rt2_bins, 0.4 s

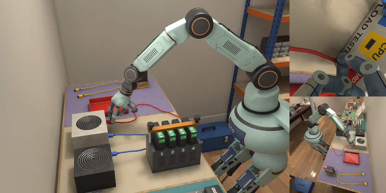R 629 -124 58, 44 3 -90, 90 5 44, 17, tips 0 28 103, 13 0 148, 3 6 140. Base. Camera 688 898 757, -18 -85 -49, -98 22 -2

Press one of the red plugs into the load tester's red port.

0 133 127 129 128 126 128 223 128 128 128 128 128 128 112 114 133 128 128 128
